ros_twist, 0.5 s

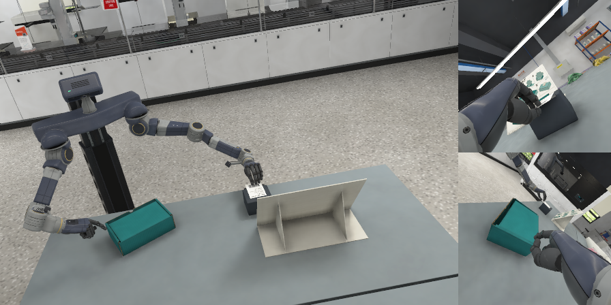R 543 -248 928, 4 20 -98, 15 97 21, 0, tips 32 78 94, 28 110 122, 6 40 64, -10 37 59, -22 37 54. L 647 504 878, 77 -33 -54, -50 22 -84, 1, tips 15 -40 124, 21 -55 126, 4 -56 125, -13 -53 123, -28 -52 110. Base. Camera 1915 -316 1932, -76 43 -50, 55 82 -14

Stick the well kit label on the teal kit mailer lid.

right_twist: {linear: {x: 0.001, y: 0.000, z: 0.000}, angular: {x: 0.00, y: 0.00, z: 0.00}}
right_gripper: {position: 0.000}
right_thumb: {thumb_x: 0.000, thumb_y: 0.000, thumb_z: 0.000}
right_index: {index_x: 0.000, index_y: 0.000, index_z: 0.000}
right_middle: {middle_x: 0.000, middle_y: 0.000, middle_z: 0.000}
right_ring: {ring_x: 0.000, ring_y: 0.000, ring_z: 0.000}
right_little: {little_x: 0.000, little_y: 0.000, little_z: 0.000}
left_twist: {linear: {x: -0.002, y: 0.002, z: 0.033}, angular: {x: 0.00, y: 0.00, z: 0.00}}
left_gripper: {position: 0.000}
left_thumb: {thumb_x: 0.000, thumb_y: -0.004, thumb_z: 0.000}
left_index: {index_x: -0.001, index_y: 0.003, index_z: 0.000}
left_middle: {middle_x: 0.002, middle_y: 0.002, middle_z: -0.001}
left_ring: {ring_x: 0.000, ring_y: 0.000, ring_z: 0.000}
left_little: {little_x: 0.000, little_y: 0.000, little_z: 0.000}
cmd_vel: {linear: {x: 0.000, y: 0.000}, angular: {z: 0.000}}
